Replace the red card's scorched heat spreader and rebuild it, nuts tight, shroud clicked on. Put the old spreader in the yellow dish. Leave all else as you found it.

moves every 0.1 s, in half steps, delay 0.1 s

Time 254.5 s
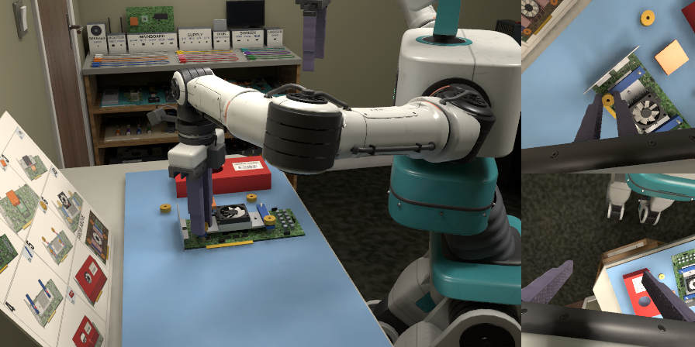C524 R531569558500600500474500403128e581515612 L473624463500600500513500599020e513553399

L500500500500390500500
L500500500500390500500
L500500500500388500500
L500500500500388500500e501492502
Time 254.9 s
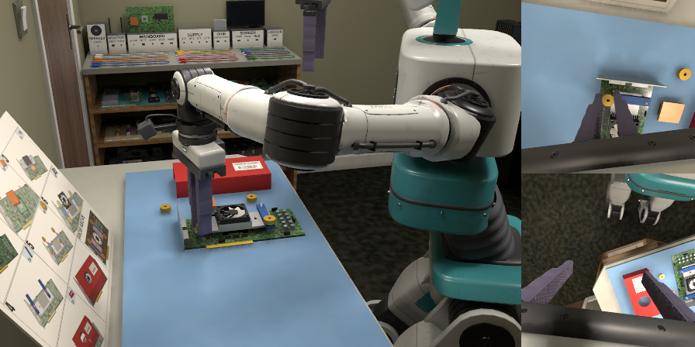C524 R531569558500600500474500403128e581515612 L473624463500600500435500576020e513552399

L500500500500390500500
L500500500500390500500
L500500500500398500512e503488501
L500500500500436500500
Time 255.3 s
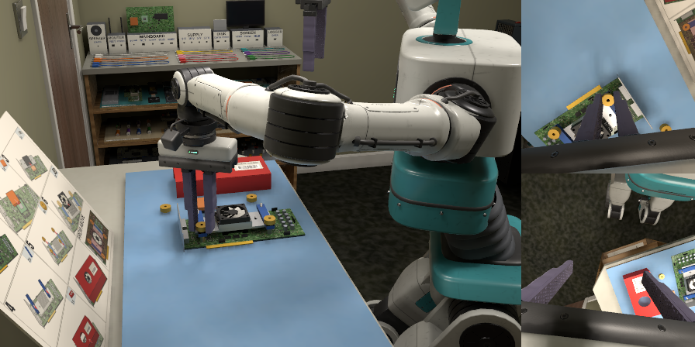C524 R531569558500600500474500403128e581515612 L473624463500600500400500502020e513550400

L500500500500478500500
hold
hold
hold
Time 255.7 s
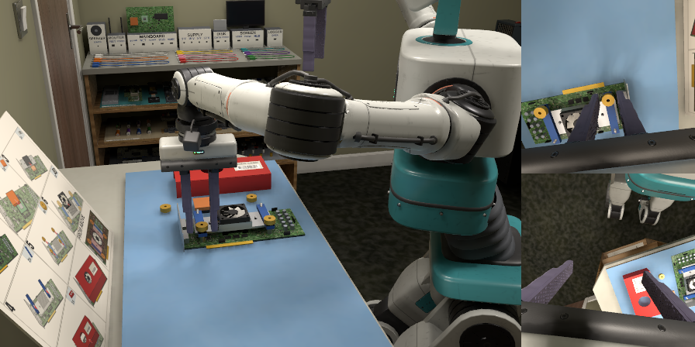C524 R531569558500600500474500403128e581515612 L474624463500600500401500483032e513549400

hold
hold
L500500500500546500500
L500500500500594500500
L500500500500610500500
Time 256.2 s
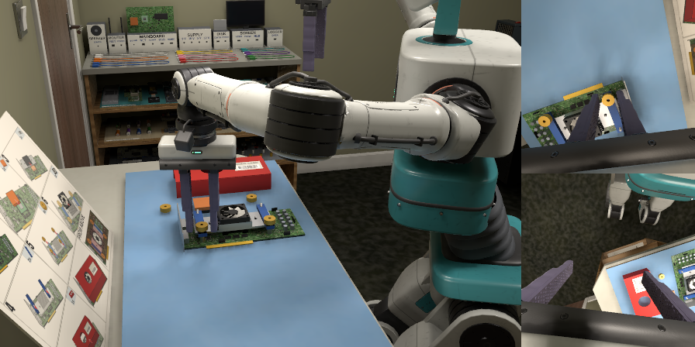C524 R531569558500600500474500403128e581515612 L474624463500600500402500518032e513551400

L500500500500610500500
L500500500500610500500e500500500
L500500500500610500500
L498498501500610500500
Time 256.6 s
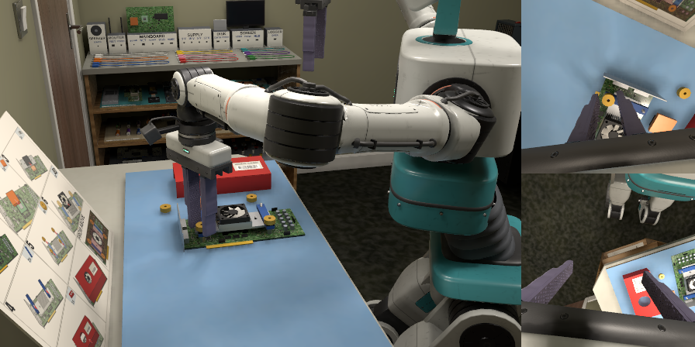C524 R531569558500600500474500403128e581515612 L474624463500600500448500585032e513552400

L500500500500610500500
L500500500500612500500
L500500500500612500500
L500500500500610500500e500500500
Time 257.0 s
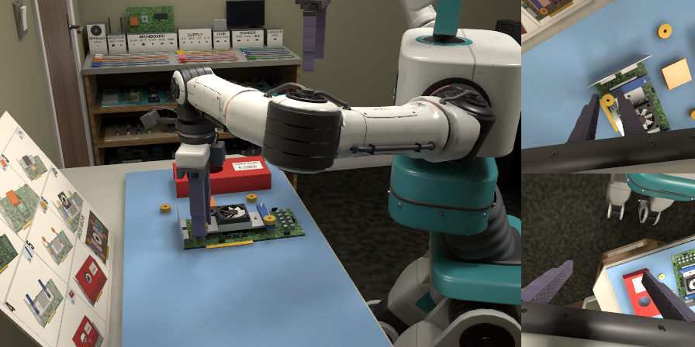C524 R531569558500600500474500403128e581515612 L473624463500600500530500595032e513554399

L500500500500610500500
L500500500500610500500
L500502500500610500500
L500500500500610500500
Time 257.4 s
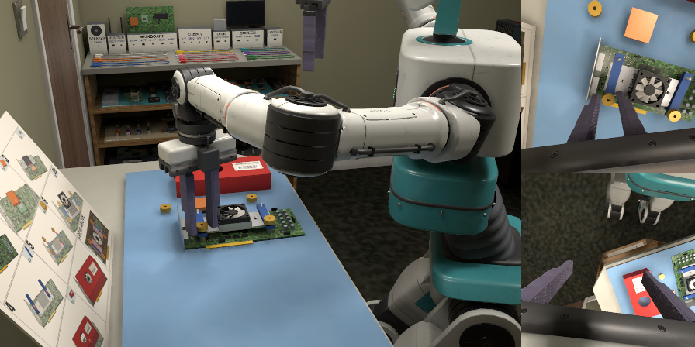C524 R531569558500600500474500403128e581515612 L473624463500600500591500541032e512555399

L500500500500610500500e500500500
L500500500500610500500
L500500500500610500500
L499500498499610498500
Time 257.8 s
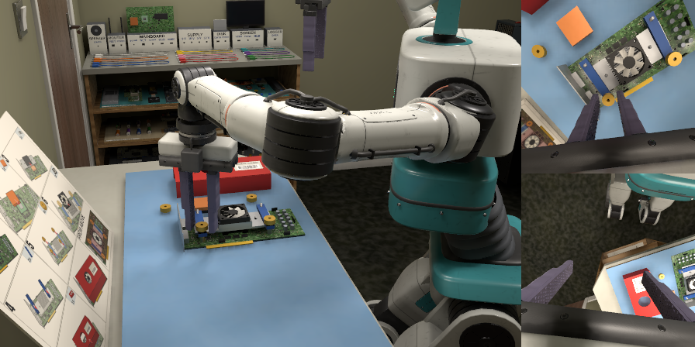C524 R531569558500600500474500403128e581515612 L473624463500600500591500459032e513556399

L500500500500610500500e500500500
L501500502500610500500
L500500500500612500500
L500500500500612500500
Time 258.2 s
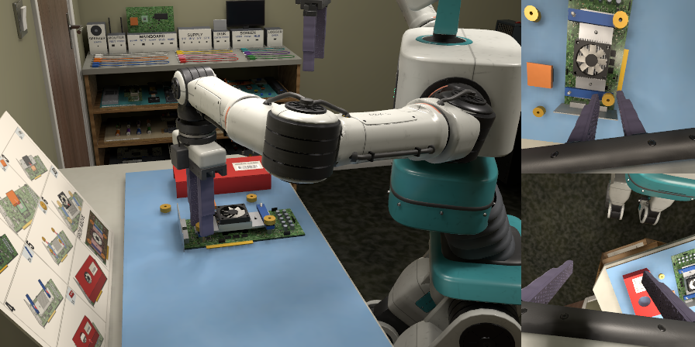C524 R531569558500600500474500403128e581515612 L473624463500600500530500404032e512557399

L500500500500610500500
L500500500500610500500e499498503
L499500498498602501480
L500500500498564501500
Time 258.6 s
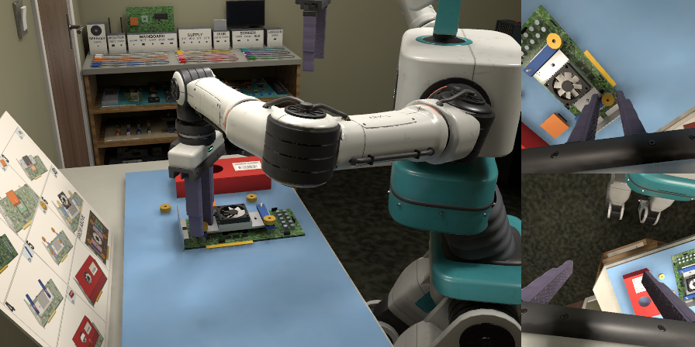C524 R531569558500600500474500403128e581515612 L473624463500600500450500413032e512557399

L501500502500522500500
L500500500
hold
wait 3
L500500500500452500500
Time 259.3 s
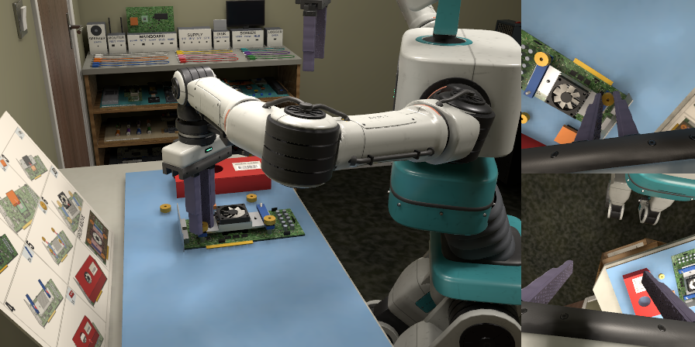C524 R531569558500600500474500403128e581515612 L473624463500600500442500418020e512557399

L500500500500406500500
L500500500500392500500
L500500500500390500500e502492499
L500500500500390500500
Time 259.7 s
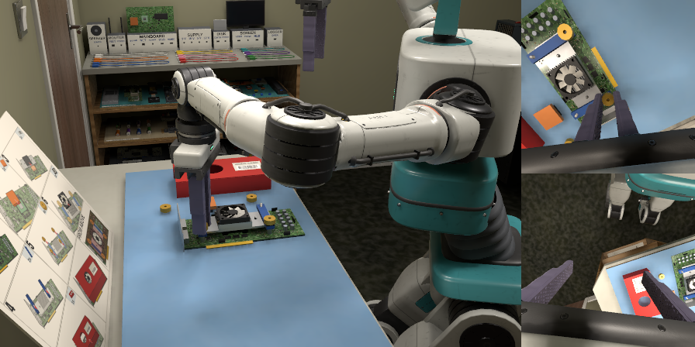C524 R531569558500600500474500403128e581515612 L473624463500600500505500400020e512557399

L500500500500390500500
L500500500500388500500
L500500500500388500500e502492499
L500500500500390500500
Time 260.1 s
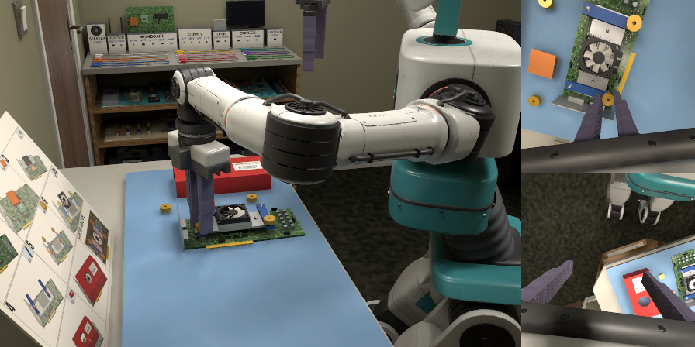C524 R531569558500600500474500403128e581515612 L473624463500600500578500438020e512556399

L500500500500390500500
L500500500500390500500
L500500500500390500500e502490499
L500500500500390500500
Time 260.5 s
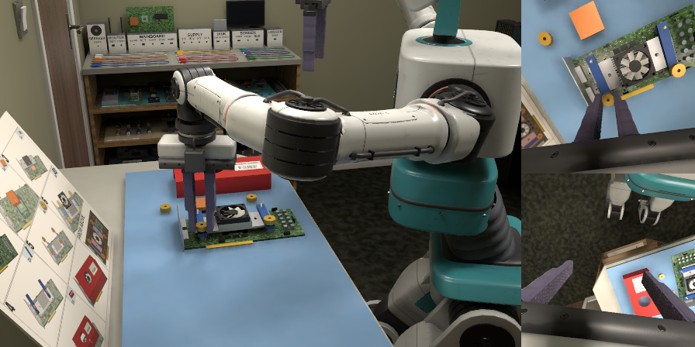C524 R531569558500600500474500403128e581515612 L474624463500600500599500517020e513555399

L500500500500390500500
L500500500500388500500
L500500500500388500500e501492502
L500500500500390500500
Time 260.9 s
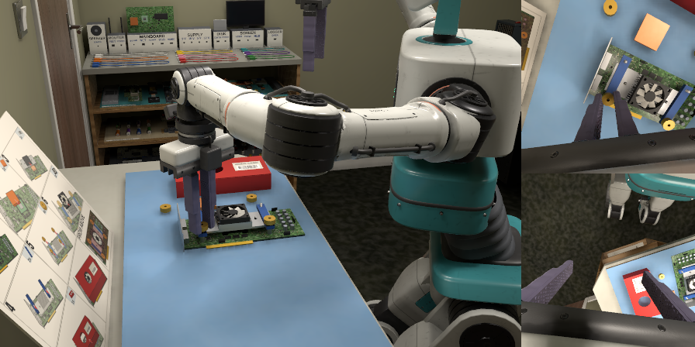C524 R531569558500600500474500403128e581515612 L474624463500600500552500585020e513553399

L500500500500390500500
L500500500500390500500
L500500500500390500500e501490502
L500500500500390500500
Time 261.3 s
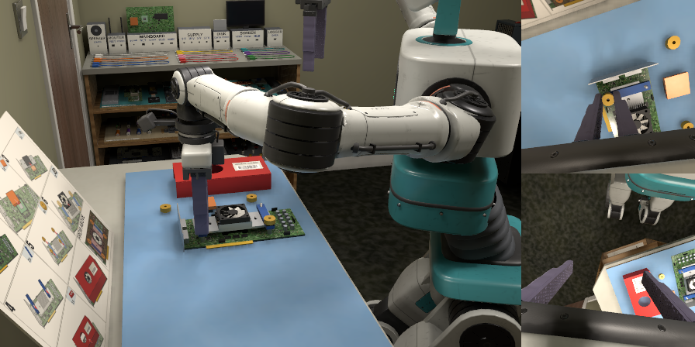C524 R531569558500600500474500403128e581515612 L474624463500600500471500596020e513552399

L500500500500390500500
L500500500500388500500
L500500500500388500500e503488501
L500500500500390500500
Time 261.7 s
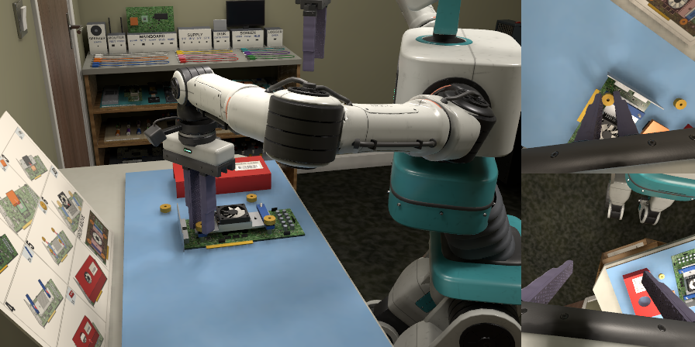C524 R531569558500600500474500403128e581515612 L474624463500600500409500542020e513551400

L500500500500398500512
L500500500500436500500
hold
hold
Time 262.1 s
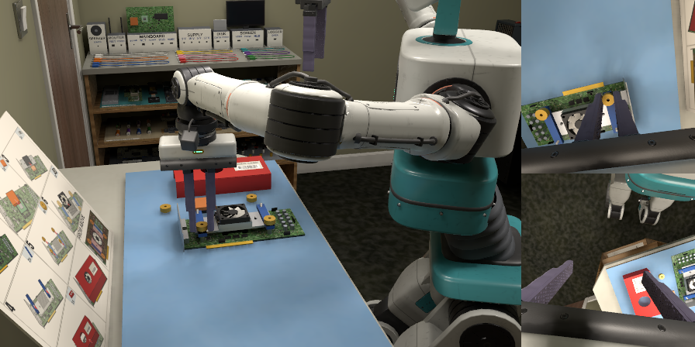C524 R531569558500600500474500403128e581515612 L474624463500600500401500483032e513550400

L500500500500500500500
hold
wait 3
L500500500500548500500
L500500500500596500500
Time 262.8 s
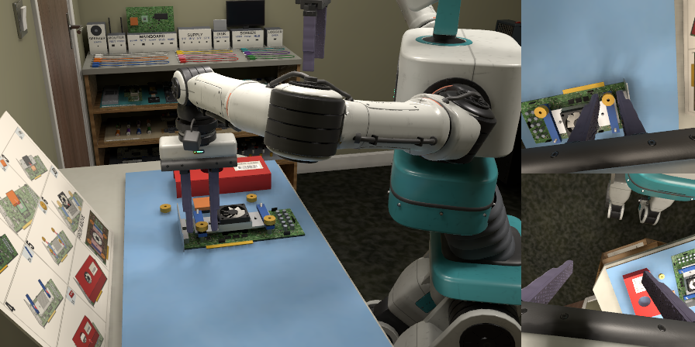C524 R531569558500600500474500403128e581515612 L474624463500600500400500498032e513550400

L499500498500610500500
L500500500500610500500e500502500
L500500500500612500500
L498500501500612500500
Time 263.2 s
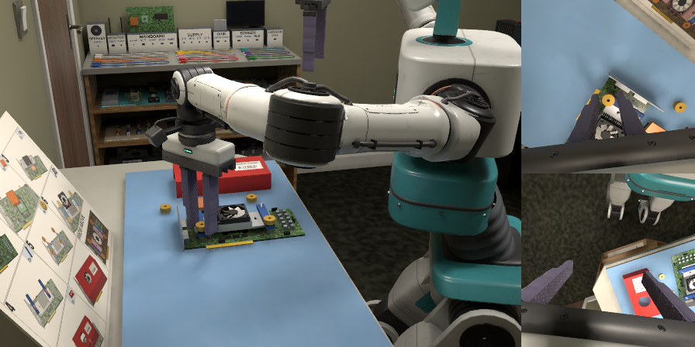C524 R531569558500600500474500403128e581515612 L474624463500600500432500574032e513552400

L500500500500612500500
L500500500500612500500e501500497
L500500500500612500500
L500500500500612500500
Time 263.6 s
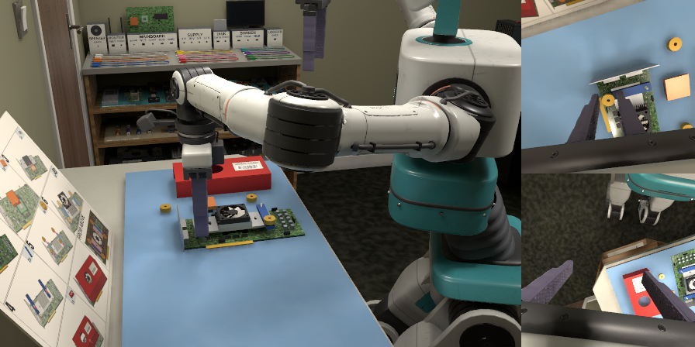C524 R531569558500600500474500403128e581515612 L473623463500600500511500599032e513553400

L500502500500612500500
L500500500500612500500
L500500500500612500500e501502497
L500500500500612500500
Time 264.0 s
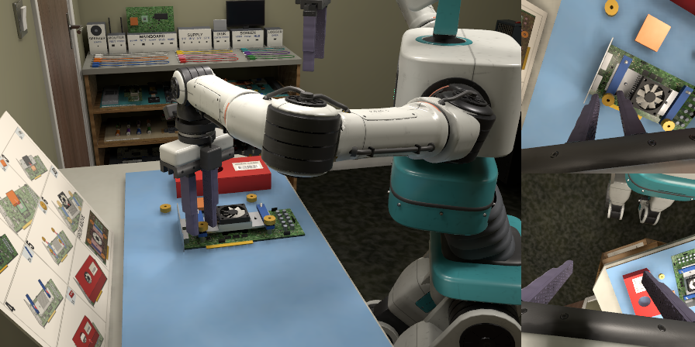C524 R531569558500600500474500403128e581515612 L473624463500600500583500556032e513554399

L500500500500612500500
L500500500500612500500
L500500500500612500500e501504497
L500500500500612500500
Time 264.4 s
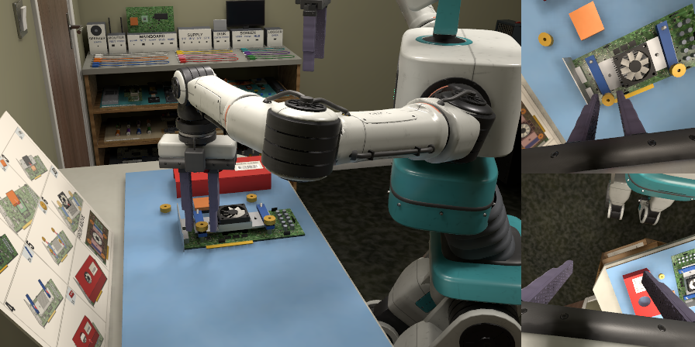C524 R531569558500600500474500403128e581515612 L473624463500600500597500474032e513556399

L500500500500612500500
L500500500499610498500e500500500
L500500500499610498500
L500500500500604500480
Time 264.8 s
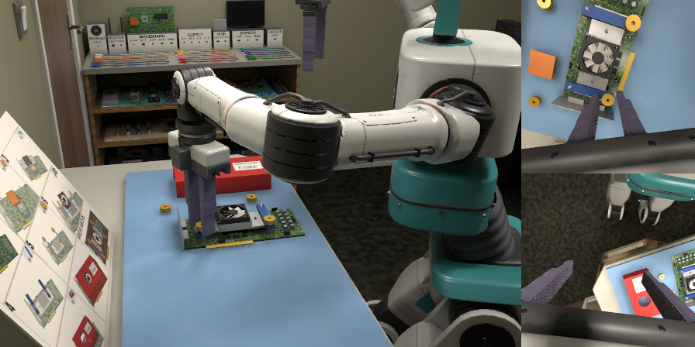C524 R531569558500600500474500403128e581515612 L473624463500600500545500410032e512556399

L500500500500564500500
L500500500500522500500
hold
hold
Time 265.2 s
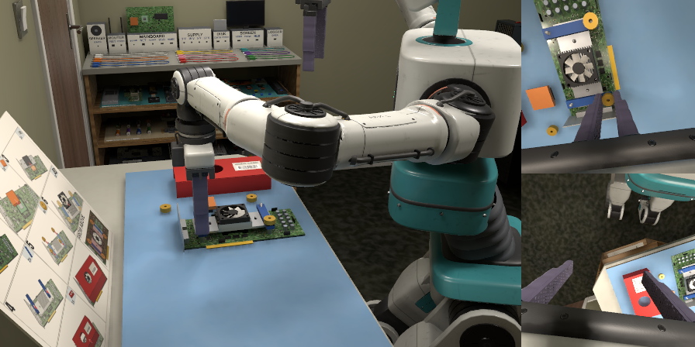C524 R531569558500600500474500403128e581515612 L473624463500600500517500401020e512557399

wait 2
L500500500500454500500
L500500500500408500500e502490499
L500500500500392500500
L500500500500392500500
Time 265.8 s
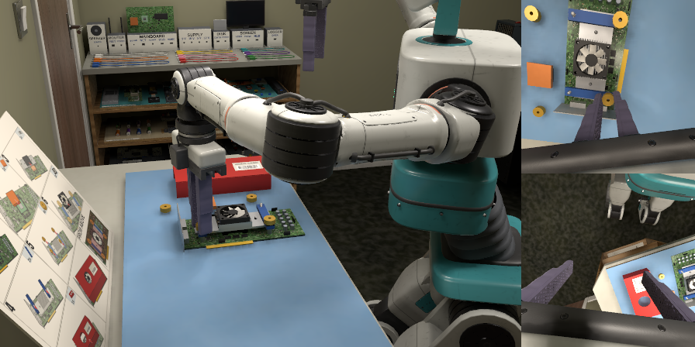C524 R531569558500600500474500403128e581515612 L473624463500600500566500425020e513556399

L500500500500390500500
L500500500500390500500
L500500500500392500500e502492499
L500500500500392500500
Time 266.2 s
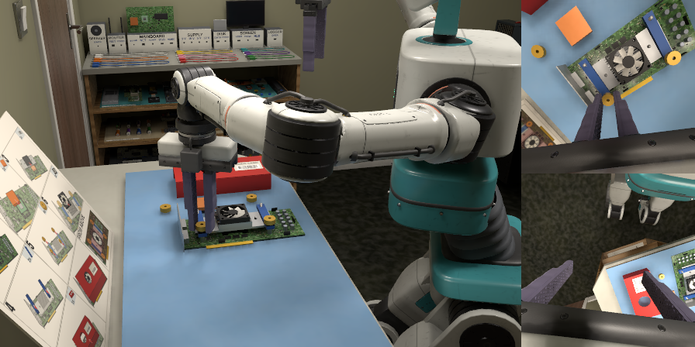C524 R531569558500600500474500403128e581515612 L473624463500600500600500499020e513555399

L500500500500390500500
L500500500500390500500
L500500500500390500500e501490502
L500498500500390500500
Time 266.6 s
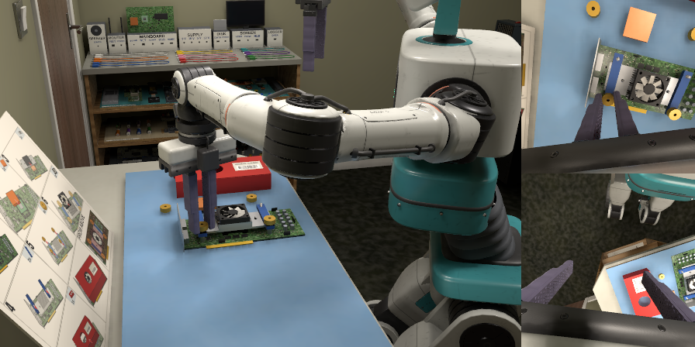C524 R531569558500600500474500403128e581515612 L474624463500600500568500574020e513554399

L500498500500390500500
L500498500500392500500
L500498500500392500500e501490502
L500496500500390500500
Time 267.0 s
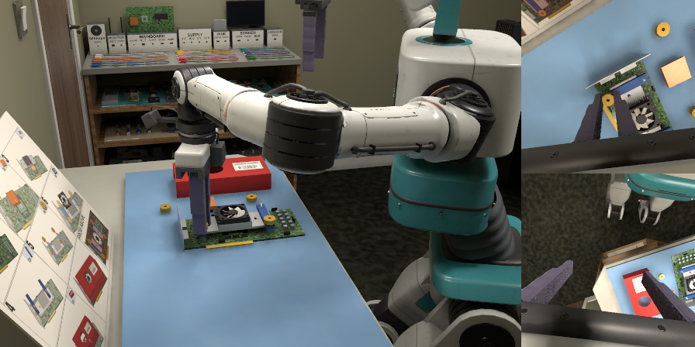C524 R531569558500600500474500403128e581515612 L474624463500600500491500600020e513553399

L500496500500390500500
L498496501500390500500
L498496501500392500500e501492502
L500498500500400500500
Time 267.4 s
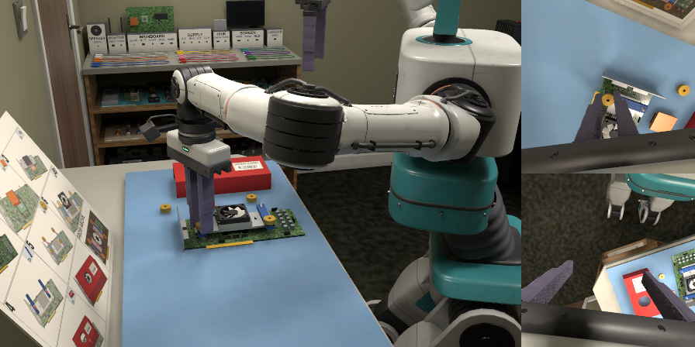C524 R531569558500600500474500403128e581515612 L473623463500600500420500560020e513551400

L500498500500436500500
L500494500
L500492500
L502492499
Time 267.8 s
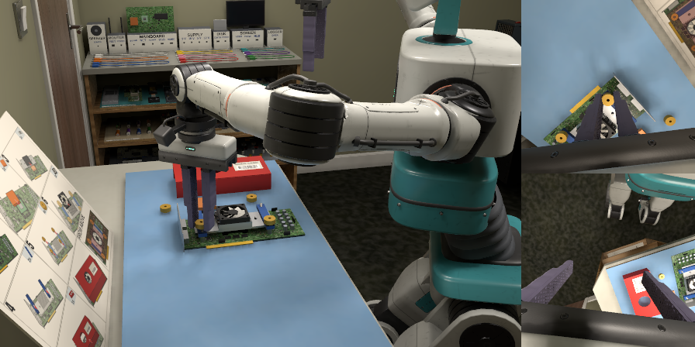C524 R531569558500600500474500403128e581515612 L473622463500600500406500535020e513551400

L502494499
L500498500
hold
hold
L500492500
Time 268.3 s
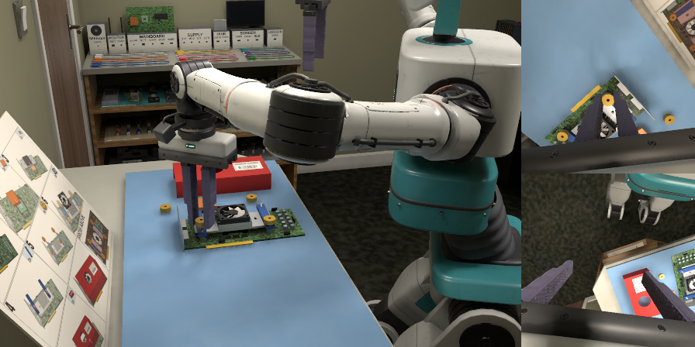C524 R531569558500600500474500403128e581515612 L473621463500600500407500536020e513550400

L500484500500502500500
L501478497500516500500
L503478490500534500500
L506486483500558500500e510498488
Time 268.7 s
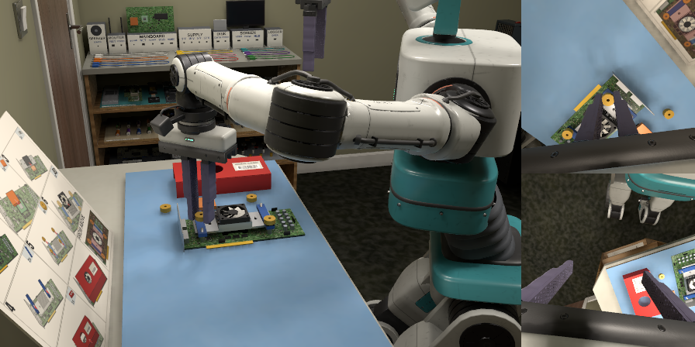C524 R531569558500600500474500403128e581515612 L474617462500600500412500548020e514550399

L509494477500580500500e513504482
L509500473500594500500e514508480
L508500469500600500500e517508477
L508500469500604500500e517512477
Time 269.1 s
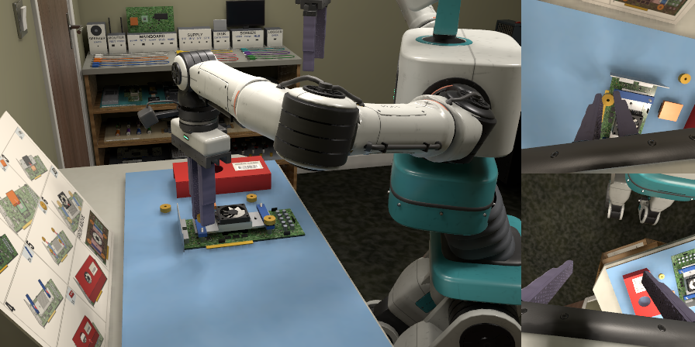C524 R531569558500600500474500403128e581515612 L476617456500600500462500592020e517551394

L508500471500606500500e516512479
L508502471500606500500e517510478
L508500471500604500500
L508500471500598500500
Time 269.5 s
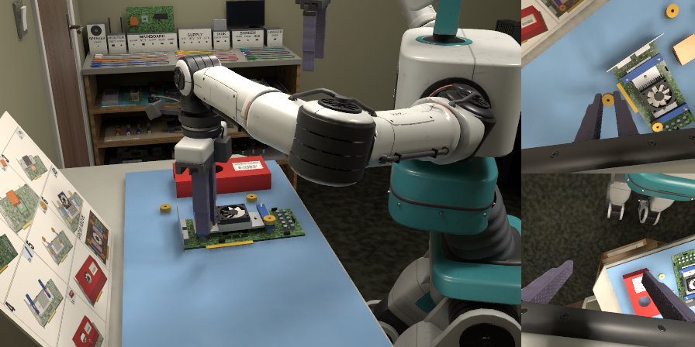C524 R531569558500600500474500403128e581515612 L477617450500600500540500592020e521553389

L507500474500588500500
L506510481498568501500
L504522488497544499500
L502538495499522498500
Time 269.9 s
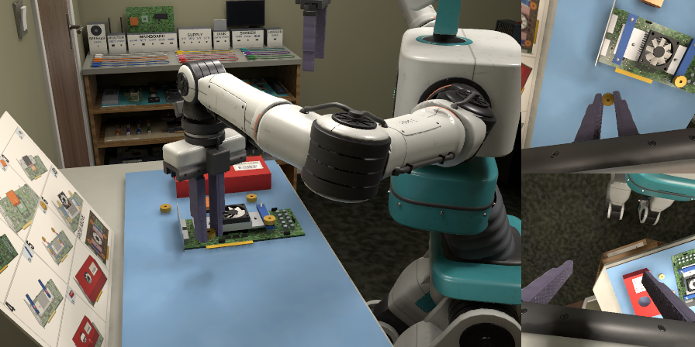C524 R531569558500600500474500403128e581515612 L479619446500600500581500559020e524556386

L499550498
L500546500501502502500
L501536502
L500524500e500502500
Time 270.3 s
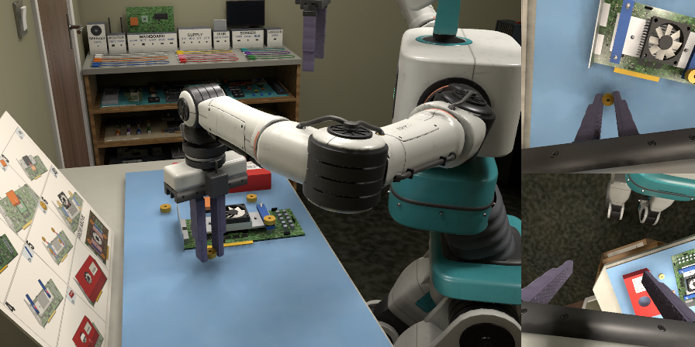C524 R531569558500600500474500403128e581515612 L479629446500600500583500556020e524559386

L500516500e500500500
L500508500e499498503
hold
L500500500
